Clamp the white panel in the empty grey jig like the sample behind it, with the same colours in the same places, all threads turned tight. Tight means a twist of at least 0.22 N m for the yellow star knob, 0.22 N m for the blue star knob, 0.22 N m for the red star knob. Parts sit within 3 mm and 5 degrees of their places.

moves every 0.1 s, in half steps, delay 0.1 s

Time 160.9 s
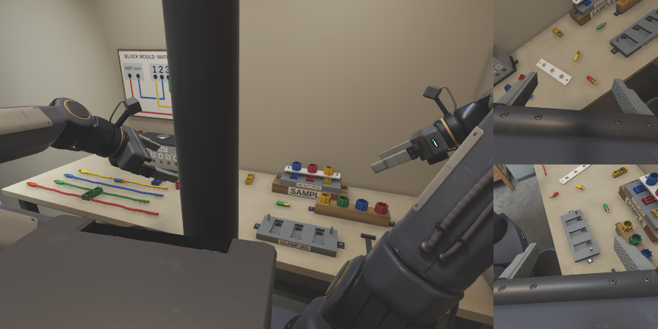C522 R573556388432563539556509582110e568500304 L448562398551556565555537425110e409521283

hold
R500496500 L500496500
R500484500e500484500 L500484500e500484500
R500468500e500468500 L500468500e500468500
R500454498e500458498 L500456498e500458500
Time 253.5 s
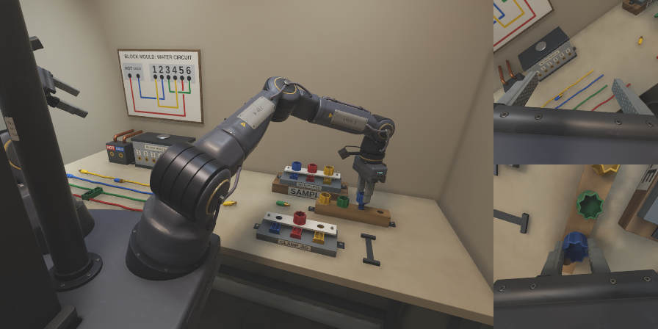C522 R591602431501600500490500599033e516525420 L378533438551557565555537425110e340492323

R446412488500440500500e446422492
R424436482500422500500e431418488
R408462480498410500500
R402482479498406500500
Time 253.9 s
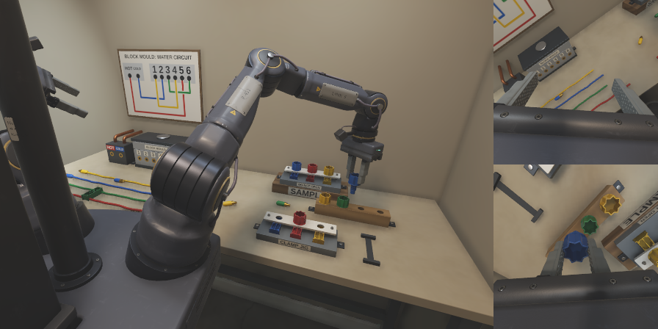C522 R579586429501600501446500584033e506509417 L378533438551557565555537425110e340492323

R399496477498406500500
R399500477500406500500e435430462
R401502477500406500500e441438457
R402502479498408500500
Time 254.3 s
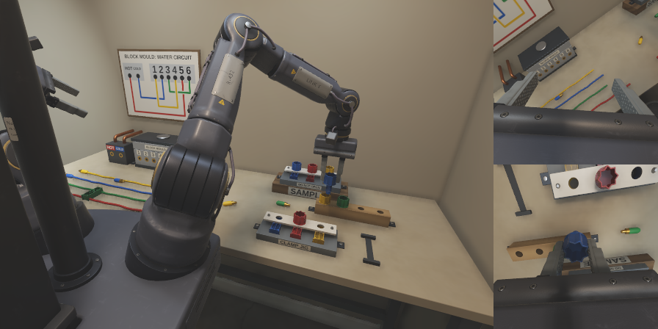C522 R558585425501600501405500530033e491493410 L378533438551557565555537425110e340492323

R404502479498408500500
R402502479500406500500
R404506479500408500500e471452432
R407514478498410500500e479464441
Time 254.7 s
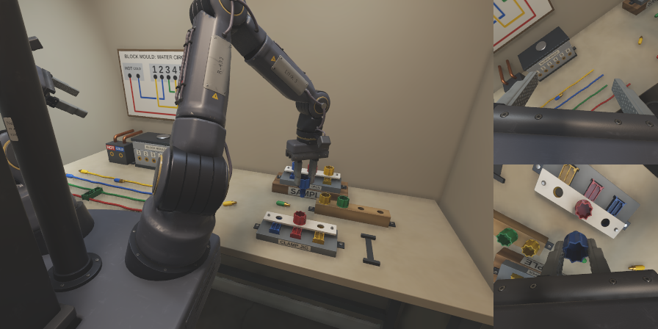C522 R537586420501600501407501464033e482480397 L378533438551557565555537425110e340492323

R424538482498418500500e499482466
R445558486500432502500e517500493
R472556492500458502500e525510514
R490544498500480500500
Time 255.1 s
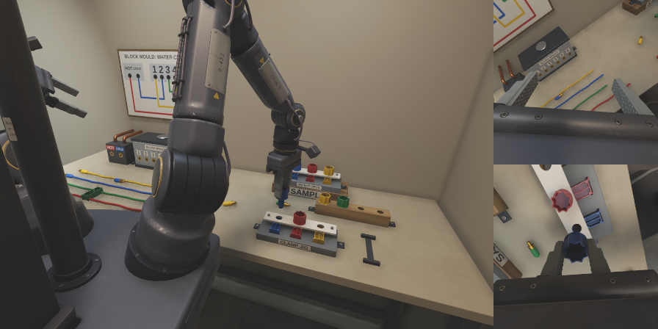C522 R523596417500600500442500419033e482477390 L378533438551556565555537425110e340492323

R498524500500494500500
hold
hold
hold
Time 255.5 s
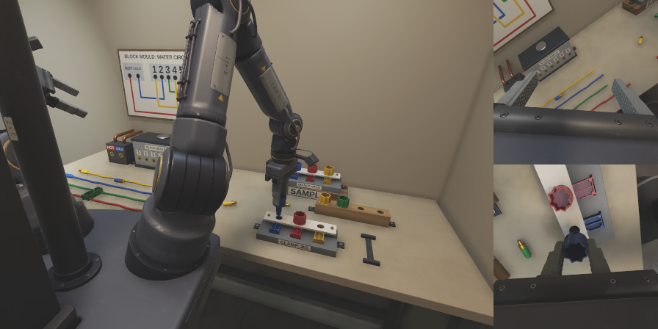C522 R522600417500600500444500417033e483478392 L378533438551556565555537425110e340492323

hold
hold
R502500500
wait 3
R502508498
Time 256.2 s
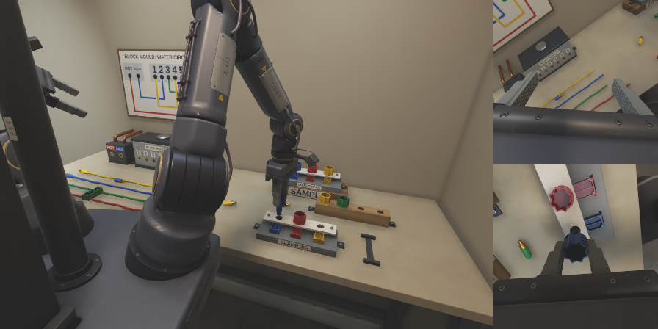C522 R523600417500600500444500417033e484478393 L378533438551556565555537425110e340492323

R502518498500496500500
R502526500500482500500
R500526500502470500500
R500522498502462500500
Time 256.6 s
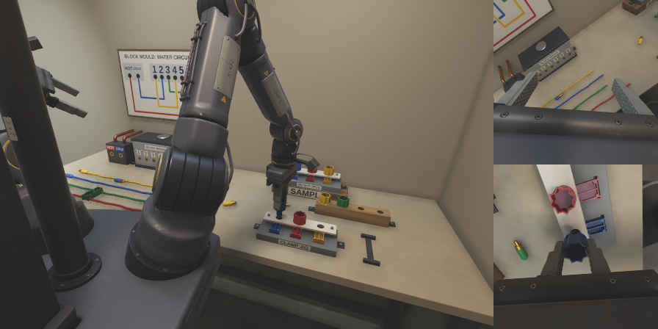C522 R523604417500600500451500413033e486479395 L378533438551556565555537425110e340492323

R500518498500460500500
R500514500500460500500
R500510500500464500500
R500506498500476500500
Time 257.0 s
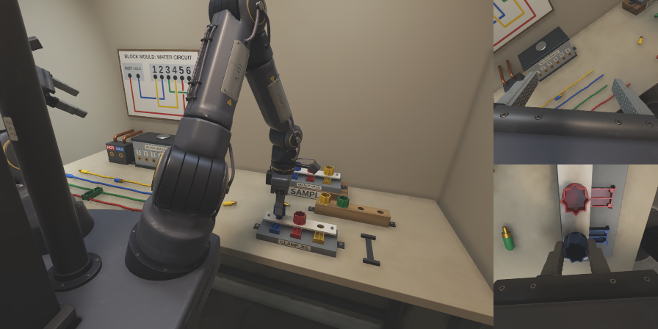C522 R523608417500600500478500403033e492481395 L378533438551556565555537425110e340492323

hold
hold
R502504498500540500500e482506517
R502504498500584500500
